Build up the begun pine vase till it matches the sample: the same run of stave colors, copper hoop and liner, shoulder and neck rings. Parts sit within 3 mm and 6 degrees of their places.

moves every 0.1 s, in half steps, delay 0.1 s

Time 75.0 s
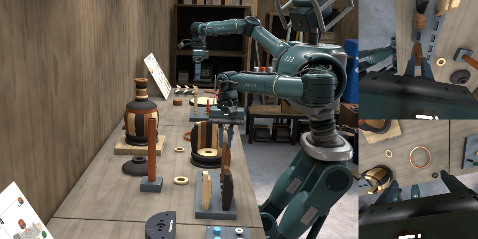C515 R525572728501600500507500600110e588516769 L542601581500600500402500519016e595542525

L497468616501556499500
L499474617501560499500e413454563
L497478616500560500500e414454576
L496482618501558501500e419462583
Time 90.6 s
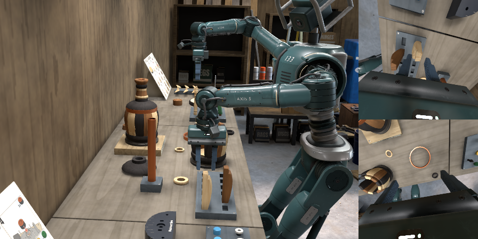C515 R525572728501600500507500600110e588516769 L525610546500600501400500506034e596545524

L500528500500500500466
L500516500
hold
hold
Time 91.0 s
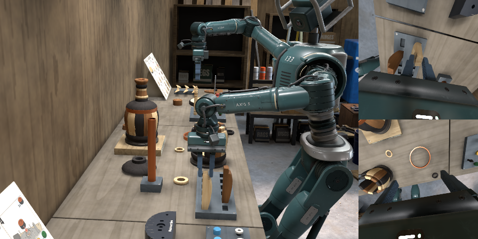C515 R525572728501600500507500600110e588516769 L525614546500600500400500506018e595546524

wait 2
L500496500
L500480500
L496460504
L484450523500504500500e485478507
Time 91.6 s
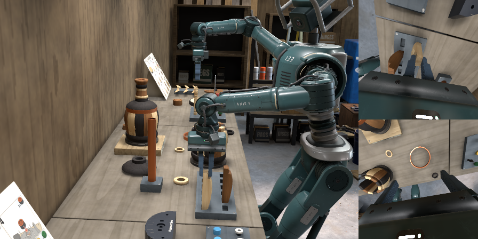C515 R525572728501600500507500600110e588516769 L525613546500600501400500506016e596546524

L467452543500514500500
L451456572500534500500
L446462595500554500500
L448466607500570500500
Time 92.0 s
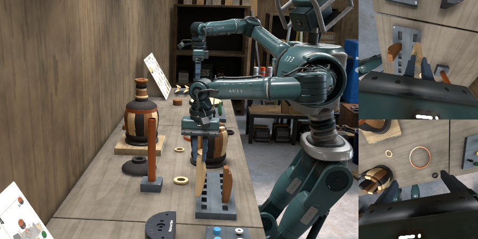C515 R525572728501600500507500600110e588516769 L519603555500600501402500518016e589541527

L456470613500580500500
L466476614500584500500e432476554
L476480618501584501500e439476555
L486480619501584501500e443482557
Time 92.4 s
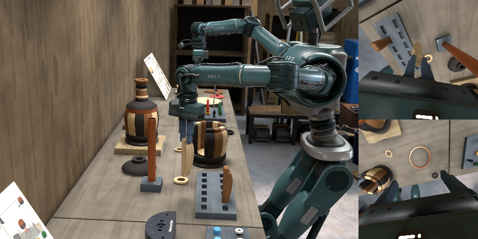C515 R525572728501600500507500600110e588516769 L509596581501600500431501573016e569534541

L498484622501584501500e448484558
L509488621500584500500e453486558
L519490620500584500500e456488561
L529494618500586500500e462494558
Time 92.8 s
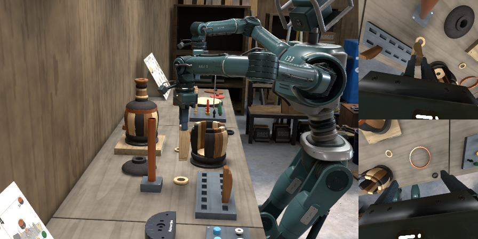C515 R524572728501600500507500600110e588516769 L509593604500600500478501598016e561532551

L537498615503584500500e465496558
L550504613503574500500e468498557
L557510606500562500500e470500557
L555522585500542500500e476504552
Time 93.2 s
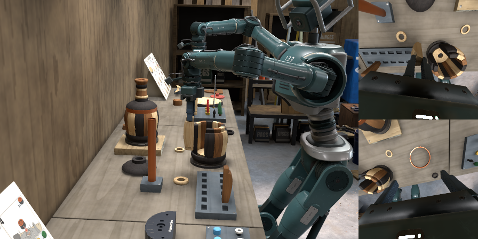C515 R524572728501600500507500600110e588516769 L516593628500600500537500593016e553531563

L544532561501522499500
L525540529
L507540510
L500528500
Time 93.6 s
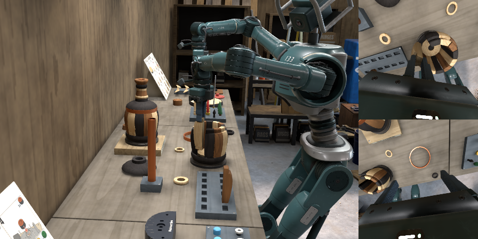C515 R525572728501600500507500600110e588516769 L525599642500600500555500583016e549533571

L500512500
hold
hold
hold
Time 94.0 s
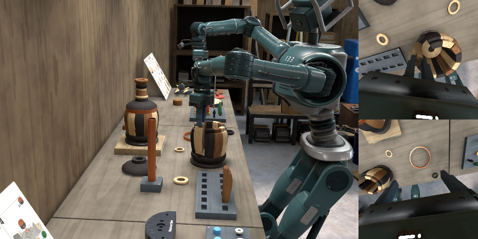C515 R525572728501600500507500600110e588516769 L526603642500600500555500584016e549535571

L500502500
L504504501
L507506504
L510508504
L509508503
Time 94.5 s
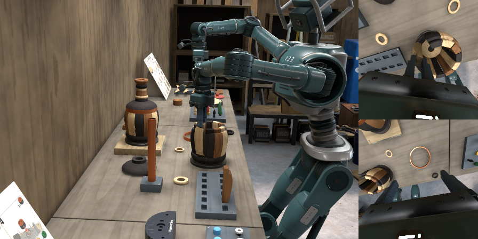C515 R525572728501600500507500600110e588516769 L526604642500600500555500584016e549535572

L504508501
L501510501
L501512501
L500512500
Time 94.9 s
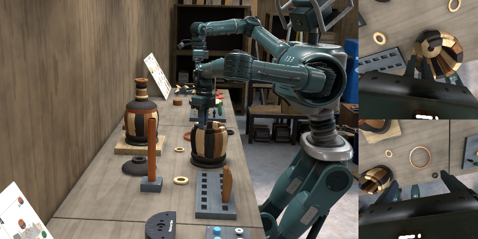C515 R525572728501600500507500600110e588516769 L527606642500600500555500584016e548536572

L500512500
L500512500
L500512500
L500508500
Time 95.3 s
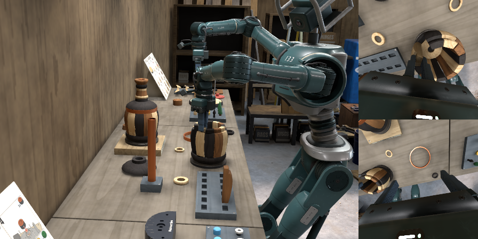C515 R525572728501600500507500600110e588516769 L528608643500600500555500584016e548537572

hold
hold
L499502499500500500518
hold
hold
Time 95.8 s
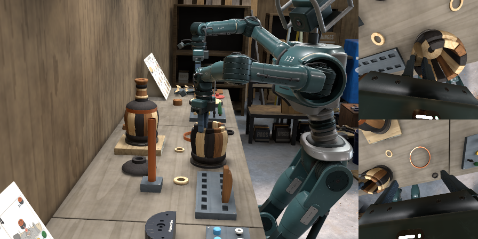C515 R525572728501600500507500600110e588516769 L527609643500600500555500584024e548538572

hold
hold
hold
L500488500e501488501
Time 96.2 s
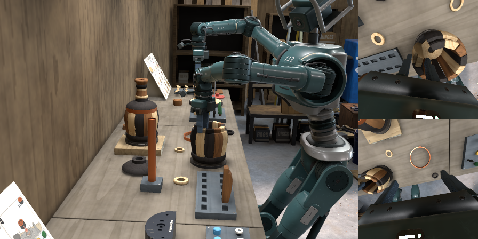C515 R525572728501600500507500600110e588516769 L527609642500600500555500584034e548538572

L500468500e504478498
L503454489500498500500e511472486
L506452467500492500500
L511460442500476500500
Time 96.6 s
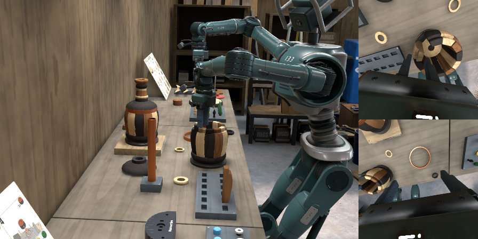C515 R525572728501600500507500600110e588516769 L528602641500600500554500584034e549534571

L515468415500454500500
L516478402500436500500
L517486401499426499500e557492416
L517490406499422499500e559494426
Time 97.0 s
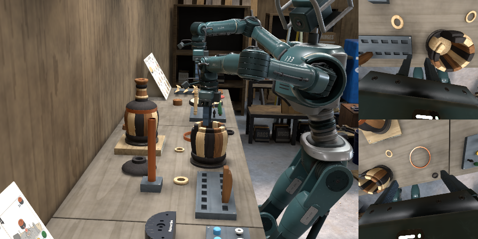C515 R525572728501600500507500600110e588516769 L531596623500600500521500598034e557531556

L516494408499422499500e562502429
L515498406500422500500e566514430
L516500405500422500500e570518434
L517502406499422499500e571518443
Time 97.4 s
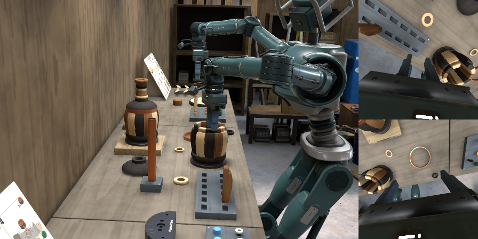C515 R525572728501600500507500600110e588516769 L534595603500600501464499593034e571532541

L516502408499422499500
L516504408499422499500
L516510408499422499500
L516514405499422499500
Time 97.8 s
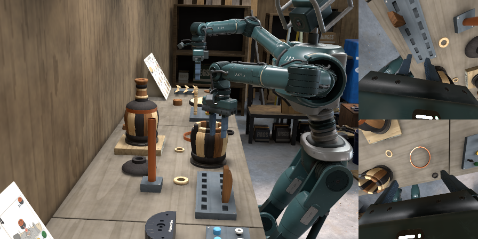C515 R525572728501600500507500600110e588516769 L538596584500600501419500559034e586537529

L517518401500424500500
L516524405500436500500
L515534415499456499500
L510540440499476499500
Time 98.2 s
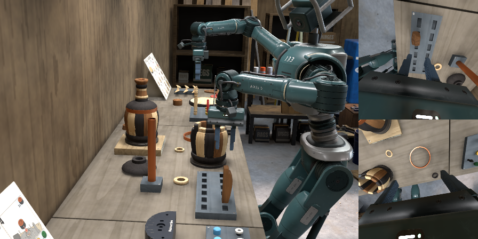C515 R525572728501600500507500600110e588516769 L541600564500600501401500513034e602546522

L505540469
L501530490
L500516500
L500506500
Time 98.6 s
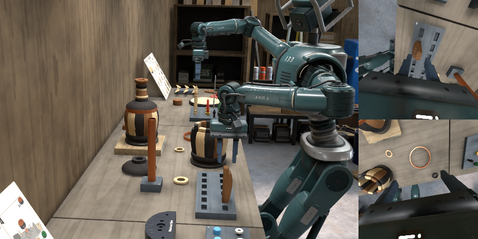C515 R525572728501600500507500600110e588516769 L542608558501600501400500506034e608549521

L500502500
hold
hold
L500514503
L500526503
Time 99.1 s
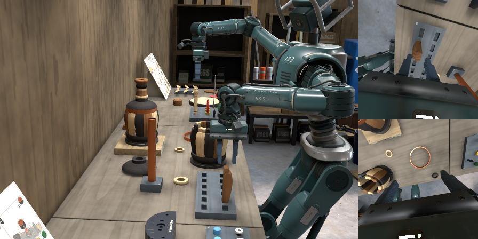C515 R525572728501600500507500600110e588516769 L542608558500600501400500506034e608549521

L500532500
L500526500499500501466
L501516499
L500506500
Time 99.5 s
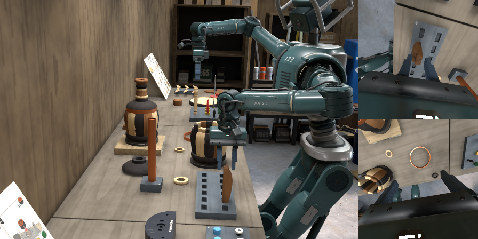C515 R525572728501600500507500600110e588516769 L542614558500600500400500506027e607549521

hold
L500498500
L500482500
L499460504
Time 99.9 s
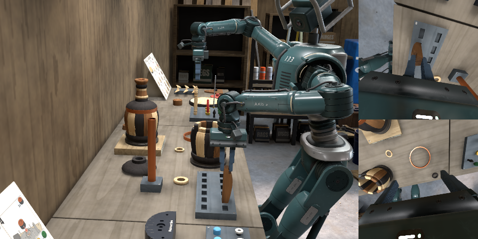C515 R525572728501600500507500600110e588516769 L542614558500600500400500506016e607549521

L493440521500506500500
L488430544500518500500
L481426567500542500500e447462516
L477428583501562499500e433450522
